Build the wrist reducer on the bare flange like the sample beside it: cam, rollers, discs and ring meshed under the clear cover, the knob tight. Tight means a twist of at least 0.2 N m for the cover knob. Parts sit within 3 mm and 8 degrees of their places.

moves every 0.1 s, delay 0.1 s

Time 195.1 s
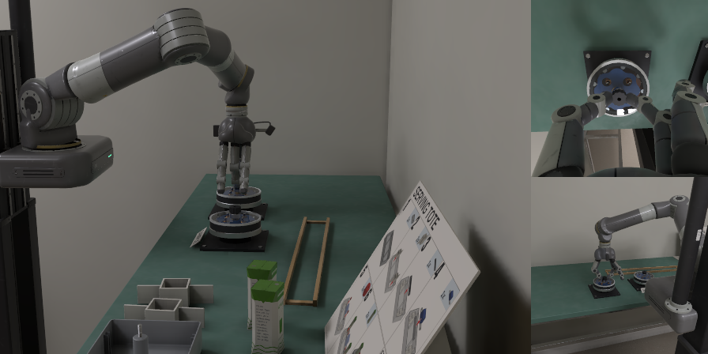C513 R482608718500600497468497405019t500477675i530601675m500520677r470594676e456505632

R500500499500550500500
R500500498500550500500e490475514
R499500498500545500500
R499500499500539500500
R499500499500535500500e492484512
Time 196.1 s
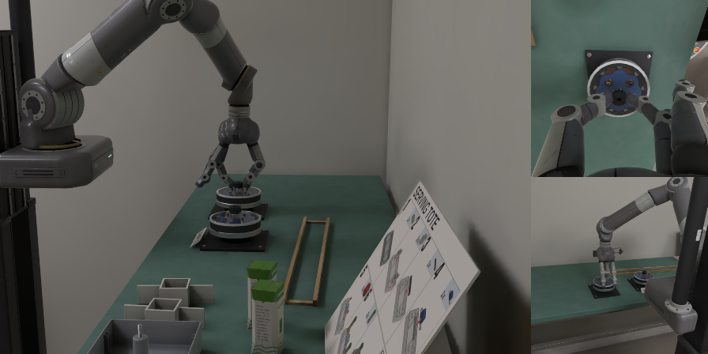C513 R483608719498600499401498510019t500477675i530601675m500520677r470594676e447487643

R499500499500508500500
R499500498500518501500e497495504
R499500499500522501500
R499500499500521500500
R499500499499513500500
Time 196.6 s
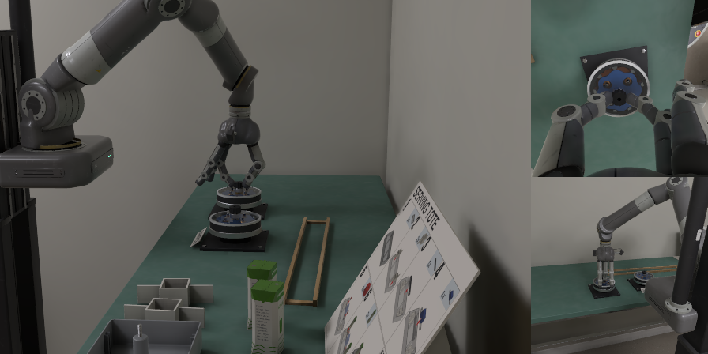C513 R483608719497600500406497535020t500477675i530601675m500520677r470594676e445484646

hold
R499500499
hold
Rt500521491i500506497m500469486
Rt500507498i500502499m500489497
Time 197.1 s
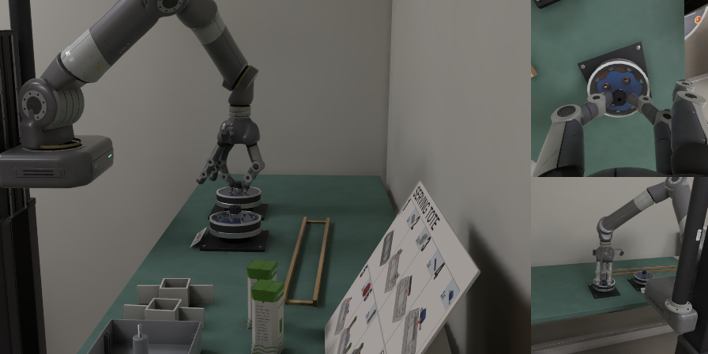C513 R483608719497600500409497541020t500477675i530601674m500520677r470594676e445483647

R499501499t500499500i500499501m500501500
Rt500498500m500502500
Rt500497500m500502500
Rt500496500m500503500
R499499500t500490500i500511493m500510500r500514493
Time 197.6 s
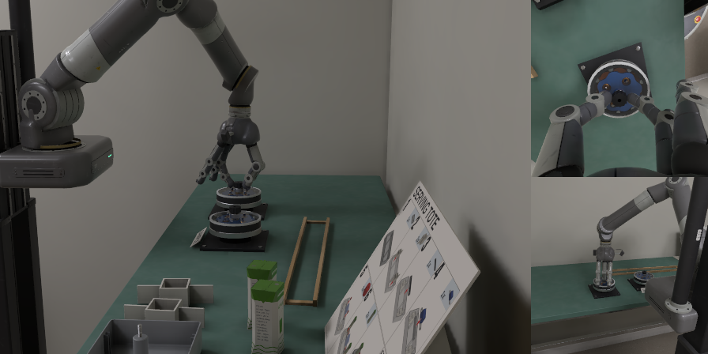C513 R482608718497600499409497542026t500474676i530602674m500523678r470594676e445483647

R499491500t500492500m500509500r500520489
R500482500i500516489r500520488
R500472500i500509493r500516489e488490495
R500466500r500511491
R500461500i500505496r500507494e486490491
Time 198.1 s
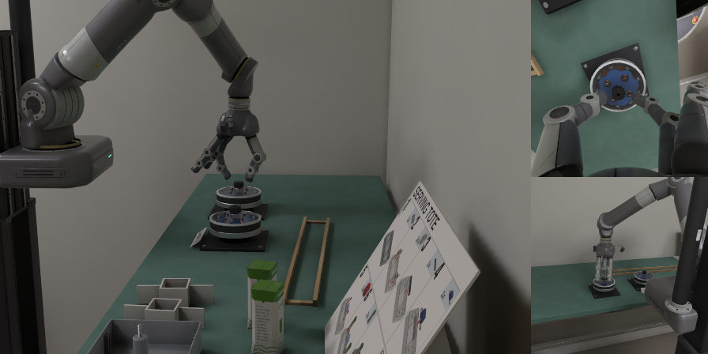C513 R482599718497600500409497542044t500465676i530616665m500532678r470619662e440478645

R500460501i500506495e490495487
R501466500i500505496e494499488
R501475500i500505496r500501499e498502490
R500487500i500505496e501502494
Ri500505496
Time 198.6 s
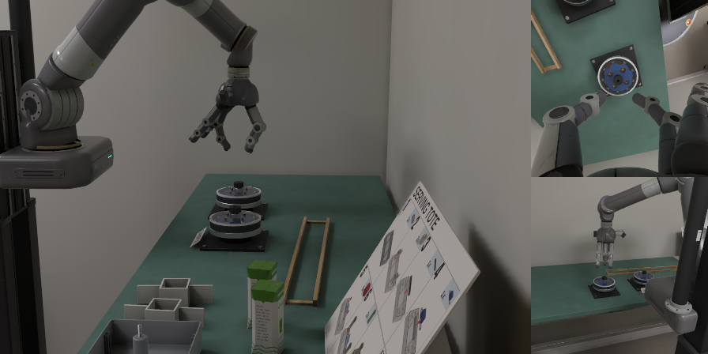C513 R482581718497600500409498542044t500465676i530621661m500533678r470624657e436477639

hold
hold
hold
R500500500i500502498
hold
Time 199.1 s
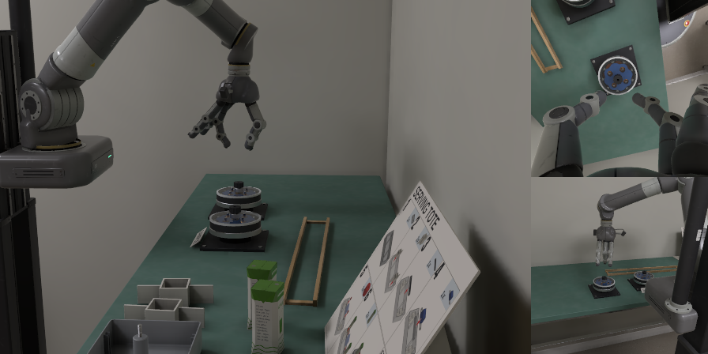C513 R482581718497600499409497542044t500465676i530623659m500533678r470624657e436477640

hold
hold
hold
Ri500503497
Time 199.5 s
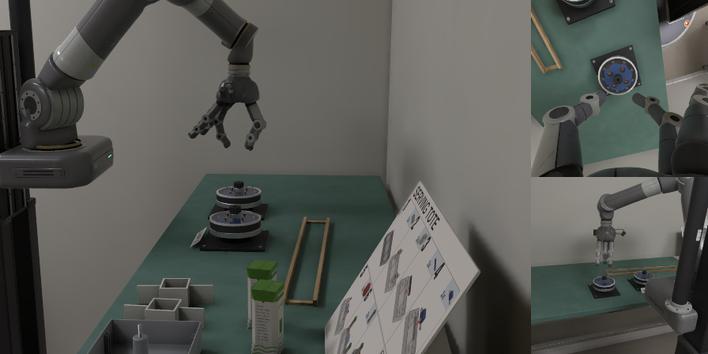C513 R482581718497600499409497542044t500465676i530623659m500533678r470625657e436477640

done
